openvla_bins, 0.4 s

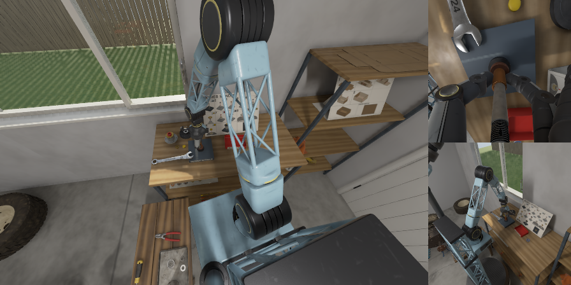R -96 5 947, 0 60 80, 11 -80 60, 18, tips 0 -22 175, 30 117 164, 0 19 178, -30 117 164. Camera 855, 0 -60 -80

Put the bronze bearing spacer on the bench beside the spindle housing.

128 117 114 128 128 128 5 128 128 128 128 123 131 128 128 128 128 123 131
